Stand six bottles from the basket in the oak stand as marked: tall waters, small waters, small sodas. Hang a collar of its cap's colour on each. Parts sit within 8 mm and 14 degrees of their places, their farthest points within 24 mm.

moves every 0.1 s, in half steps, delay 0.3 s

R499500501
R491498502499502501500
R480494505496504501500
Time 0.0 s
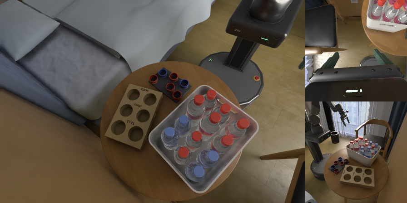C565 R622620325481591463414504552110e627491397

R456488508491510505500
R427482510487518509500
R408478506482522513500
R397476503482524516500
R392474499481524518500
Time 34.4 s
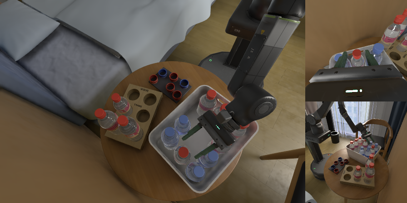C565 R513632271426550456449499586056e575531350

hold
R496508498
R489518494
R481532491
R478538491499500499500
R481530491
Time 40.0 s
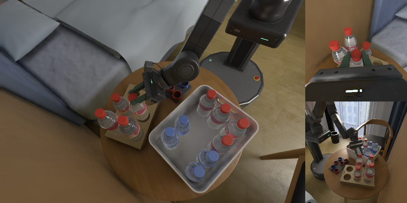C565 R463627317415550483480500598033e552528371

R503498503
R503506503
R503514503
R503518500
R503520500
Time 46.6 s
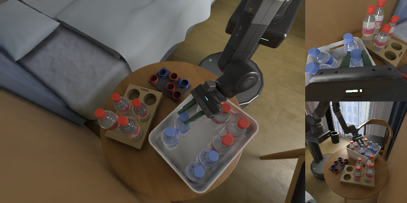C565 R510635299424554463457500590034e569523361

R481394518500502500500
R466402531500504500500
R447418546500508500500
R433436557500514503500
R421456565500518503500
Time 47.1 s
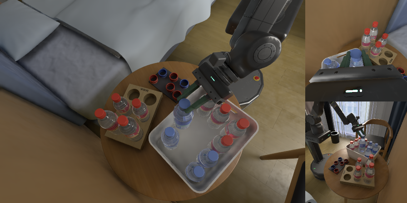C565 R506604301424554464457500590034e581504378

R418470570500520500500
R417482572500522500500
R417492572499522501500
R417502572499522501500
R418512573501522501500
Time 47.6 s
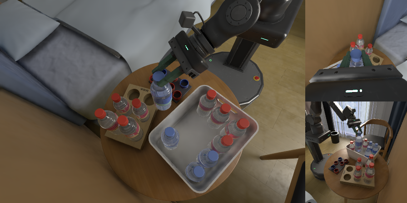C565 R486591318420554476471500596034e578502386

R422528569501520501500
R425544564500518500500
R437562556499516501500
R447576546500512503500
R462588535
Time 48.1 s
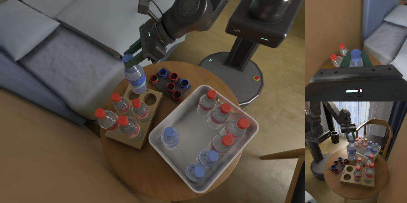C565 R465595335417554491489500599034e568506387

R474594524500502500500
R487588515
R497576508
R503552503
R501528501
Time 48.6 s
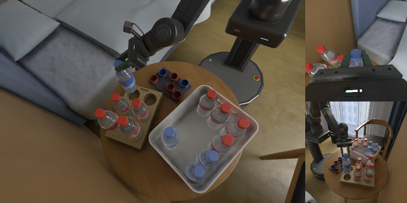C565 R451617347416554498498500600034e550520386

R501508501
R504500502
hold
R503496500
hold
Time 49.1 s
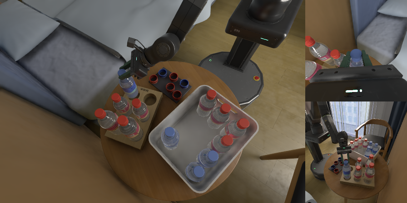C565 R450631348416554498498500600034e543527385

hold
hold
R504494499
hold
hold
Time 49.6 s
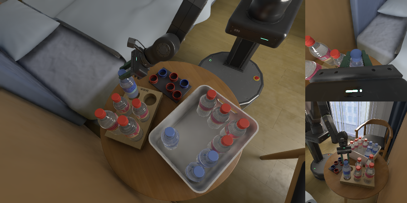C565 R450631348416554498498500600034e543527385

hold
R504506502
R504514502501502501500
R504518502
R503518500
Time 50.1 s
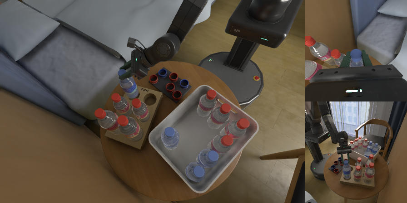C565 R450631348416554498498500600034e543527384

R503520500
R503522500
R503528500
R503532503
R504526502
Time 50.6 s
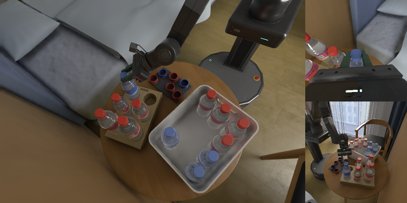C565 R450637348416554499499499600034e540532383

R503514500500500500523
R503506500
hold
hold
hold
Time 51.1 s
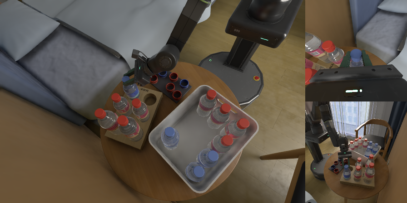C565 R450644348416554500499499600034e537536382

hold
hold
hold
R508486500
R517474498
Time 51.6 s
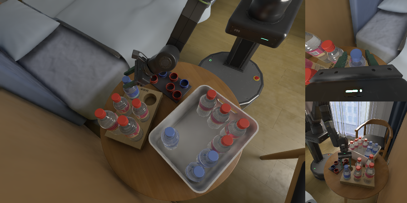C565 R450644348416554499499499600057e537537382

R534458490
R550446481500498500500
R564448460
R572458442500498500500
R575470431500496500500
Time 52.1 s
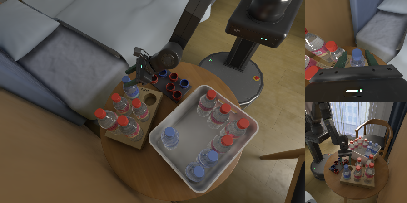C565 R455638346416554499499500600057e544529381

R574476426499494501500
R571482423500492500500
R570486422500492500500
R570490419500492500500
R568492418500492500500
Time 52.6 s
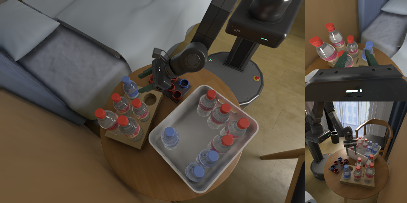C565 R474629329416554495494500600057e559522371

R567496416500492500500
R567498416500492500500
R565498418499492501500
R565498418499490501500
R565500418500490500500
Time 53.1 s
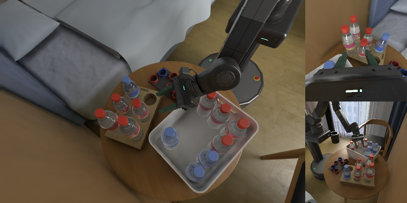C565 R493627306417554489487500599057e572524359

R564502416500492500500
R563504415500492500500
R561506413500492500500
R559510413500492500500
R554514417500492500500
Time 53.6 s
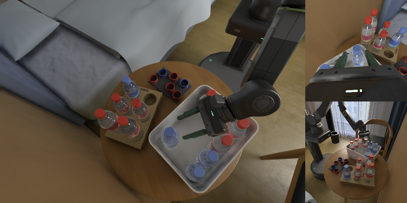C565 R511627282417554482479500598057e584529347

R541520427
R526524440
R509524462499498501500
R498518483
R494508497
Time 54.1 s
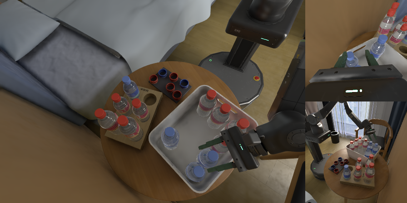C565 R525632259419554478473499596057e593541336

R499502501
hold
hold
hold
hold
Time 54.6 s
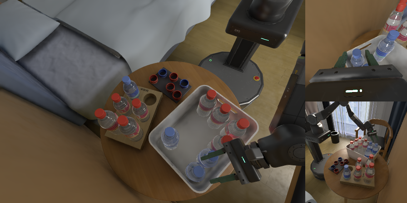C565 R525636255419553477473500596057e592545334

R498498504
hold
R497496503
hold
R500498503
hold
R497504503
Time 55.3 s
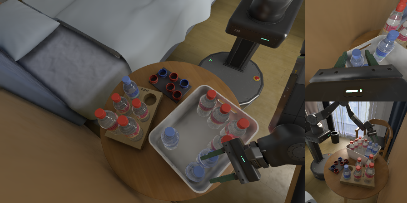C565 R525635255419553477473500596057e592544335

R492512500
R482524498
R473534495499500499500
R476534495
R483524497
R490512498500500500475
